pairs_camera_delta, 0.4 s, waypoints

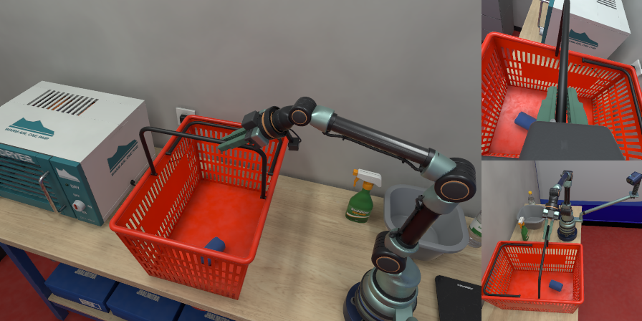R -39 -42 832, -70 24 67, 28 -77 57, 12. Camera 1860, 1 -75 -66

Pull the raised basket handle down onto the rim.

position x=-21 y=+68 z=-39 rotation rx=-10.6 ry=-3.0 rz=+3.2 grip=-2
